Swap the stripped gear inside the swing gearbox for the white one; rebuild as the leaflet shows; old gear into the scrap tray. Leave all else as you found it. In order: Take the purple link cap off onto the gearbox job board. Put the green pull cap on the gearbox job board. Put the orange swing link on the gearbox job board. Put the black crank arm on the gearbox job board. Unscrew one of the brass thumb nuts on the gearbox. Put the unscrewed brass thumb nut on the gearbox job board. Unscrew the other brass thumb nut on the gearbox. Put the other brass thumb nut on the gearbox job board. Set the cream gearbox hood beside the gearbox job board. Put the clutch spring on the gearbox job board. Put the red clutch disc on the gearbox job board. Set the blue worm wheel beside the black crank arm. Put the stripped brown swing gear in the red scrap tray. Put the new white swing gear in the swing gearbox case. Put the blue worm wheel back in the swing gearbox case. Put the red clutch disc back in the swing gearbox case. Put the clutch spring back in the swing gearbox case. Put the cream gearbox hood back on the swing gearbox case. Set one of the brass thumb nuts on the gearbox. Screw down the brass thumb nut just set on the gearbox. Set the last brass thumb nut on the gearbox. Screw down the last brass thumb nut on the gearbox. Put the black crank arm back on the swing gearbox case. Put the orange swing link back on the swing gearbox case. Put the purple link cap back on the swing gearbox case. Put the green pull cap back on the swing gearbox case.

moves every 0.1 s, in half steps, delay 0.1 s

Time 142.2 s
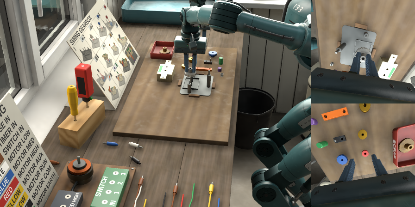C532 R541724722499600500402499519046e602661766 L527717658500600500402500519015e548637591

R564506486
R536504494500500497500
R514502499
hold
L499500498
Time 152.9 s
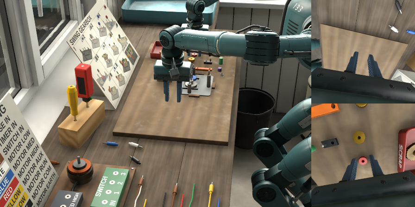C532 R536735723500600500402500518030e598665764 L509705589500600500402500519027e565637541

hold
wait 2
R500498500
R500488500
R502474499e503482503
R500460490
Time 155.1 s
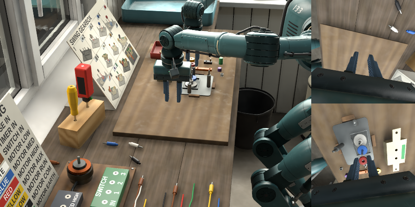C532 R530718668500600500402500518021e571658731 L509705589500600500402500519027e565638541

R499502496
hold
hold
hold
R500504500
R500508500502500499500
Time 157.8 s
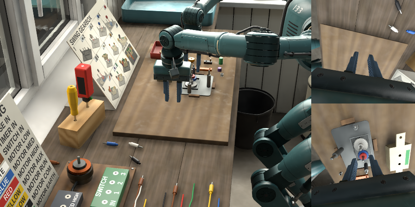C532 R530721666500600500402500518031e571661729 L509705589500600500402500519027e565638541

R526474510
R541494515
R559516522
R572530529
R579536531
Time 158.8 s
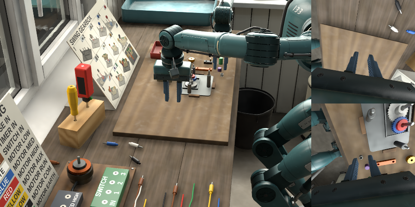C532 R557727677500600500402500518028e581662748 L509705589500600500402500519027e565639541

hold
hold
hold
R498522501500502500500e499504498 Le499492498
R498544501
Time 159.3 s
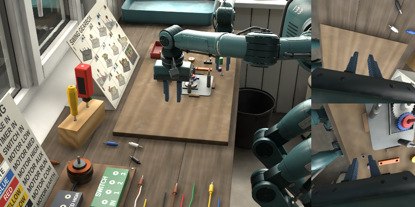C532 R560728677500600500402500518028e582663749 L509705589500600500402500519027e565639541

R500540500
R500522500
R499506498
hold
R500500500
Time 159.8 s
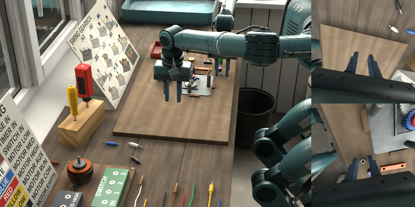C532 R560735677500600500402500519028e582666748 L509705589500600500402500519027e565638541

R500500500500500500472
hold
hold
hold
hold
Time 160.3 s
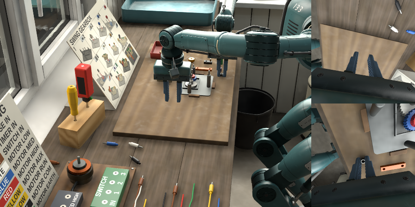C532 R560735677500600500402500519011e582666748 L509705589500600500402500519027e565638541

hold
R500498500
R500488500
R497474500
R486458496
R471448490
R447450479
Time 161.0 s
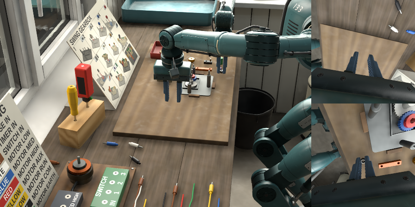C532 R558730677500600500402500519011e582664748 L509705589500600500402500519027e565638541

R423460470
R406464464
R401468462e463480432
R419480468
R443494477
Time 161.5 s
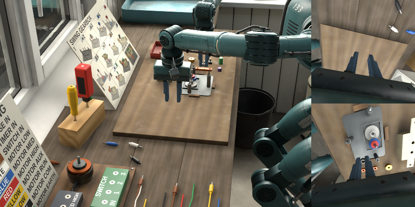C532 R538719670501600500402501519011e574659735 L509705589500600500402500519027e565638541

R467502488
R483504496
hold
hold
R500500500
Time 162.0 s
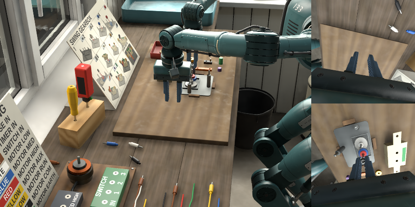C532 R530719666500600500402500519011e571658729 L509705589500600500402500519027e565638541

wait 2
R500504500
R500508500
R500514500
R500520500
R500532500
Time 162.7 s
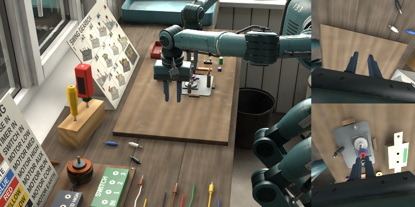C532 R530721666500600500402500519011e571659729 L509705589500600500402500519027e565638541

R500540500
R500532500
R500516500
R500506500
hold
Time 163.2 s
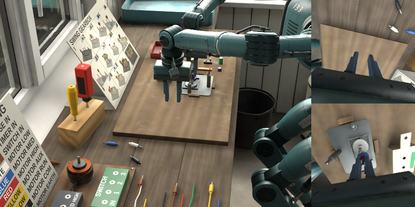C532 R530727666500600500402500519011e571663729 L509705589500600500402500519027e565638541

hold
R500502500500500500512
hold
hold
hold
R500484500
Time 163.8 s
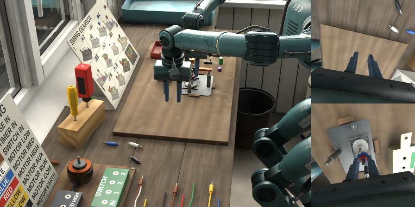C532 R530728666500600500402500519023e571663729 L509705589500600500402500519027e565638541

R500456500
R495440504500500500540
R488446507500500500540
R471468516500500500540e498476494
R452492524500500500540
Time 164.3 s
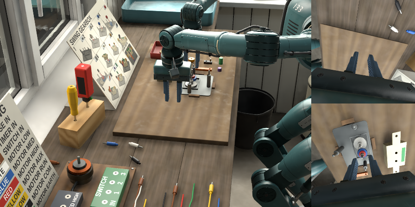C532 R529719667500600500402500519030e571659729 L509705589500600500402500519027e565638541

R434510533500500500535
R419522540
R419524540
R431520533
R454514522
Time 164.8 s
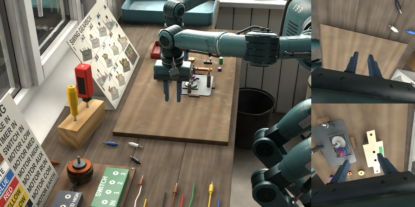C532 R512720676501600500402501519078e569660724 L509705589500600500402500519027e565638541

R478508511
R494502502
hold
hold
R500518500
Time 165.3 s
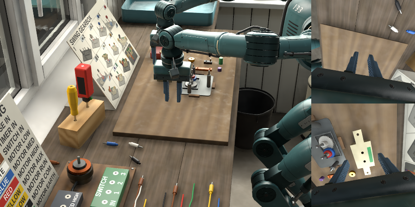C532 R506722679500600500402500519078e568662721 L509705589500600500402500519027e565638541

R500534500
R500540500
R500534500e499510496
R500524500
R500514500
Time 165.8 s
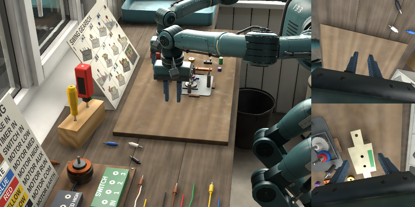C532 R506729679500600500402500519078e568665720 L509705589500600500402500519027e565638541

hold
hold
R500500500500500500460
R500500500500500500460
R500500500500500500460
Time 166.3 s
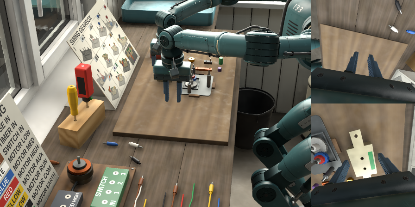C532 R506731679500600500402500519078e568666720 L509705589500600500402500519027e565638541

R500500500500500500460
R500500500500500500460
R500500500500500500490
R500498500500500500490
R500488500500500500490
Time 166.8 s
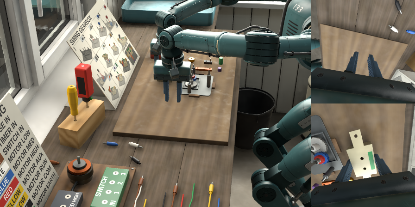C532 R506731679500600500402500519057e568666720 L509705589500600500402500519027e565638541

R502472499
R511446494
R521426485
R540424473
R558438460
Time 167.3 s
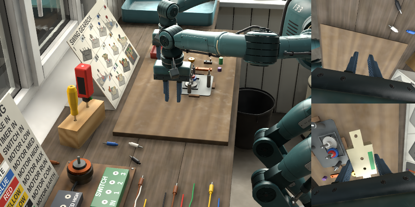C532 R509718677499600500402499519057e568661722 L509705589500600500402500519027e565638541

R575456449e508472519
R581472441e504474507
R569488451
R550500467
R528504480
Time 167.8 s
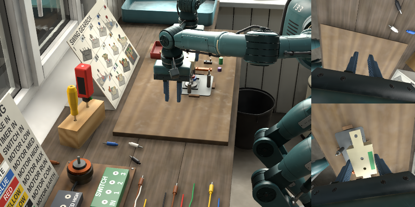C532 R525710665499600500402499519057e570654726 L509705589500600500402500519027e565638541

R512504490
hold
hold
R500500500
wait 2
R500504500
R500510500
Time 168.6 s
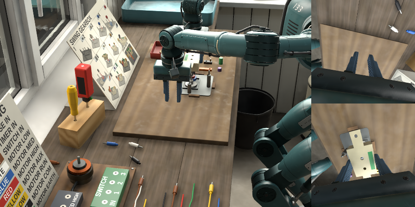C532 R529710662500600500402500519057e570654725 L509705589500600500402500519027e565638541

R500528500
R500546500
R500556500
R498550501
R499538498
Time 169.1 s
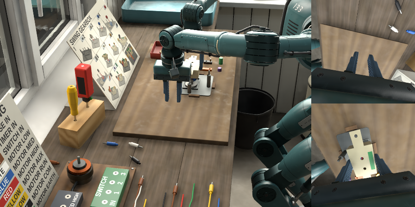C532 R529719662500600500402500519057e569659725 L509705589500600500402500519027e565638541

R500528500
R500522500
R500520500
R500516500
R500510500
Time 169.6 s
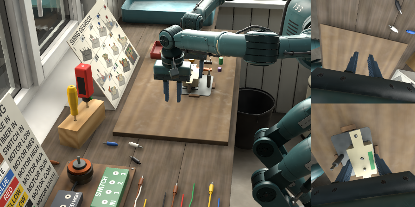C532 R529727662500600500402500519057e569663725 L509705589500600500402500519027e565638541

hold
R500504500
hold
hold
R500504500500500500512
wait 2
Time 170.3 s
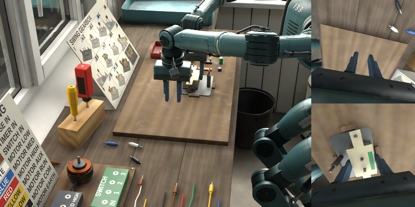C532 R529728662500600500402500519065e569664725 L509705589500600500402500519027e565638541

hold
R500482500
R500452500e498468501
R500436503500490500469
R499444508500476500500
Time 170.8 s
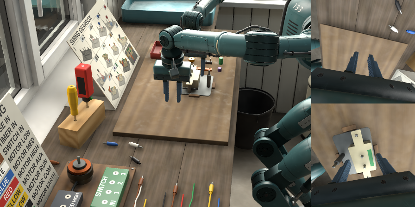C532 R529722662500600500402500518069e569661725 L509706589500600500402500519027e565638541

R498464520500466500500
R497480531500462500500
R495494538500462500500
R495502541500462500500
R495506541500462500500
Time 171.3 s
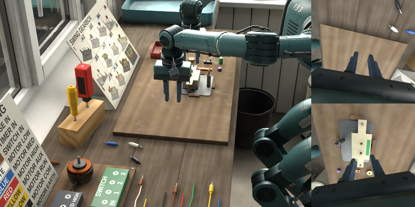C532 R528715669500600500401500487038e571657730 L509705589500600500402500519027e565638541

R495506541500462500500
R493506542500462500500e512496524
R494506543500462500500 Le498500501
R495506541500462500500
R495506541500462500500
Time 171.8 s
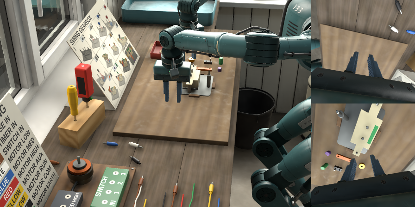C532 R527717680500600500412500453038e575657737 L509705589500600500402500519027e565638541

R495510541500462500500
R493510542501462502500
R495516538501462502500
R497524531500462500500
R496530527500462500500
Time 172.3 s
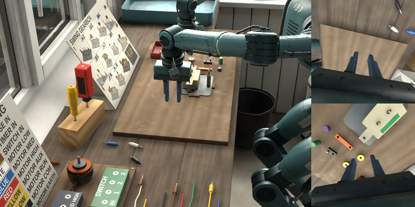C532 R525720690500600500433500426038e578659743 L509705589500600500402500519027e565638541

R496534524500462500500
R498528517500472500500
R499514508500486500500
hold
hold
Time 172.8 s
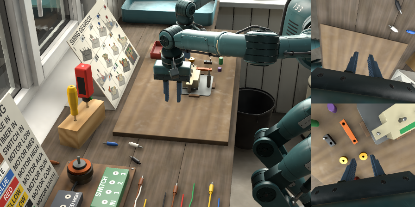C532 R525726695500600500453500412038e580663746 L509705589500600500402500519027e565638541

R499514498
R499528498
R500534500
R500528500
R500520500
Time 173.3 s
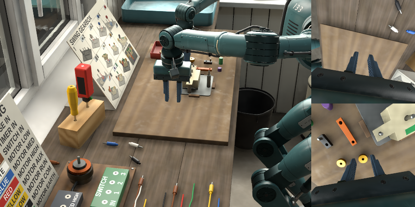C532 R525732695500600500452500412038e580665745 L509705589500600500402500519027e565638541

R500512500
R500506500
hold
hold
R500500500500500500462
hold
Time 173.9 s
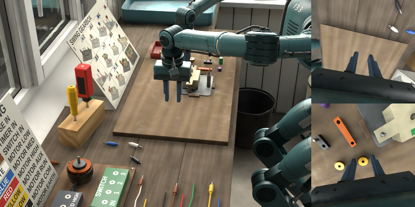C532 R525734695500600500452500412038e579667745 L509705589500600500402500519027e565638541

hold
hold
hold
hold
R500494500
R500482500
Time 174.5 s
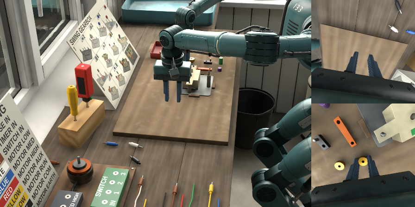C532 R525734695500600500452500412022e579667745 L509705589500600500402500519027e565638541

R500472500500492500500
R500470497500478500500
R502470493500466500500
R504472489500462500500e500482500
R505474488500460500500e499482498
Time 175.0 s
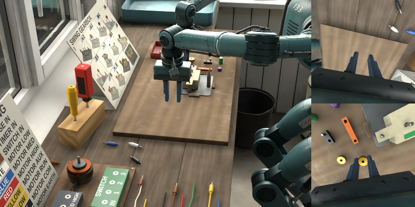C532 R525728694500600500465500406022e580664745 L509705589500600500402500519027e565638541

R507478486501460502500e495482497
R509480482500462500500
R509480480500462500500
R509480480500462500500
R509484477500462500500
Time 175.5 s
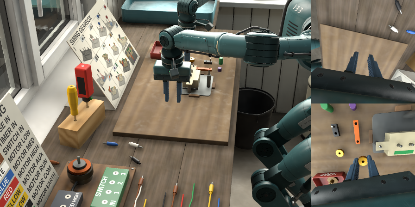C532 R527722690500600500500500400022e579660744 L509705589500600500402500519027e565638541

R511486476500462500500
R511488476500462500500
R511492476500462500500
R511494476500462500500
R511498476500462500500
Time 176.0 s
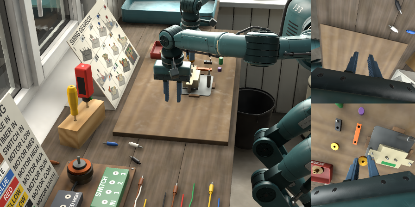C532 R529718684500600500535500406022e577659742 L509705589500600500402500519027e565638541

R511500476500464500500e493494488
R509502480500470500500
R506502485500480500500
R504504492500490500500
hold
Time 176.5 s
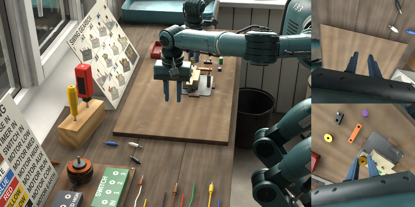C532 R532718678500600500560500420022e576659739 L509705589500600500402500519027e565638541

hold
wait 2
R500502500
R500506500
R500512500
R500514500
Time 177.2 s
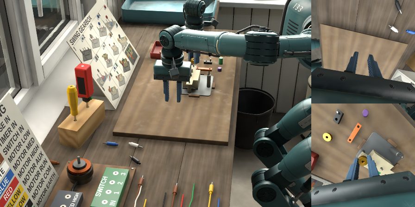C532 R532719678500600500561500421022e575659739 L509705589500600500402500519027e565638541

R500514500
R500512500500508500500
R500508500500546500500
R500504500500588500500
R500504500500610500500e498498501
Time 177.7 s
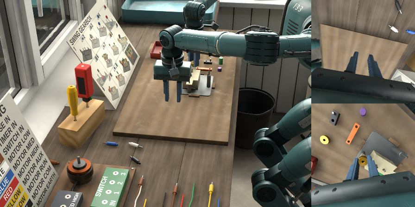C532 R532722678500600500550500413022e575661739 L509705589500600500402500519027e565638541

R500504500500616500500
R500504500499616498500
R500504500499616498500
R500504500500616500500e499498498
R500504500500616500500
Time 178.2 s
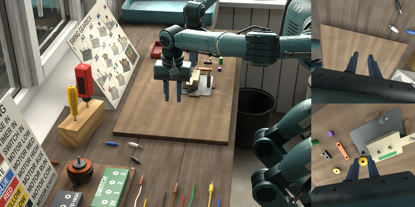C532 R532722678500600500453500412022e575661739 L509705589500600500402500519027e565638541

R500504500500616500500
R500504500500616500500
R500504500499616498500e499502498
R500504500499616498500
R500504500500618500500
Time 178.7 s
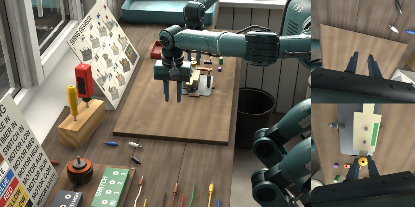C532 R532722678500600500400500497022e575661739 L509705589500600500402500519027e565638541

R500504500500616500500e499498498
R500504500500616500500
R500504500500616500500
R500504500499616498500
R500504500499616498500e500504500
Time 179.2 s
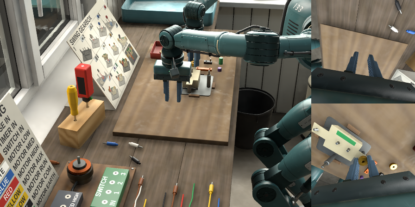C532 R532722678500600500448500585022e575661739 L509705589500600500402500519027e565638541

R500504500500616500500
R500504500500616500500
R500504500499616498500e500502500
R500504500499616498500
R500504500500616500500
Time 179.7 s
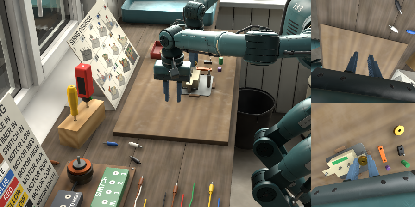C532 R532722678500600500538500592022e575662739 L509705589500600500402500519027e565637541

R500504500500616500500e500502500
R500504500500616500500
R500504500500608500500
R500504500498570501500
hold
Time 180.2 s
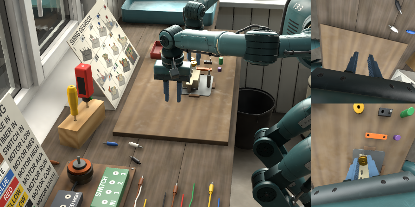C532 R532722678500600500600500505022e575662739 L509705589500600500402500519027e565637541

hold
R500504500500500500500
R500504500500500500510
R500504500500500500509
hold
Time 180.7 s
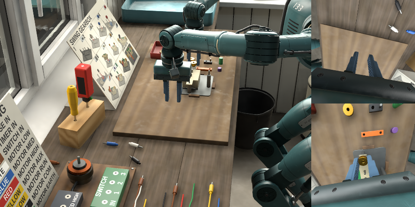C532 R532722678500600500600500492027e575663739 L509705589500600500402500519027e565637541

hold
R500498500500492500500
R500498500500454500500e499494498
R500500500500410500500
R500500500500388500500e499496498
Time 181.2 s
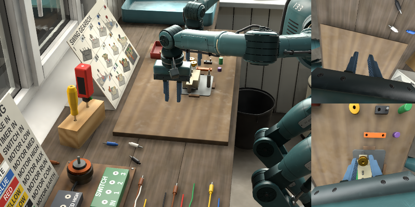C532 R532722678500600500599500515031e575662739 L509705589500600500402500519027e565637541

R500500500500384500500
R500500500500384500500e499496498
R500500500500384500500
R500500500500384500500
R500500500500384500500e499498498
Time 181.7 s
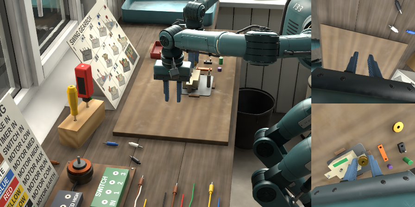C532 R532722678500600500536500593031e575662739 L509705589500600500402500519027e565638541

R500500500500384500500
R500500500500384500500
R500500500500384500500e499494498
R500500500500384500500
R500500500500384500500
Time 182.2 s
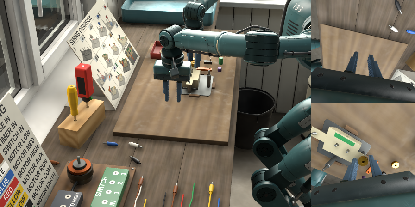C532 R532723678500600500437500577031e575661739 L509705589500600500402500519027e565638541

R500500500500384500500
R498500501500384500500e500498500
R500500500498384501500
R500500500498384501500e500492503
R500500500501384502500
